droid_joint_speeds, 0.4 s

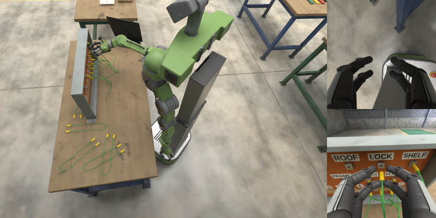R joints -17 17 42 40 52 -46 59, 748 114 1114, 68 64 -36, 68 -73 0, 22, tips 18 -19 147, 18 19 146, -18 10 144, -18 -8 143. L joints -17 -44 24 21 0 -22 -153, -147 275 571, -27 11 -96, 96 1 -27, 40, tips 18 28 147, 18 -28 147, -18 -28 147, -18 28 147. Torso joints 823. Base. Camera -255 687 2112, 23 -44 -87, -80 -59 8

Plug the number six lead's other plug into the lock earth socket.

[-0.04, 0.26, -0.18, -0.17, 0.00, 0.12, -0.08, 0.83, 0.000, 0.000, 0.000, 0.000, 0.000, 0.000, 0.000, 0.000, 0.000, 0.000, 0.000, 0.000, 0.00, 0.00, 0.00, 0.00, 0.00, 0.00, 0.00, 0.68, 0.000, 0.000, 0.000, 0.000, 0.000, 0.000, 0.000, 0.000, 0.000, 0.000, 0.000, 0.000, 0.000, 0.000, 0.000, 0.000]
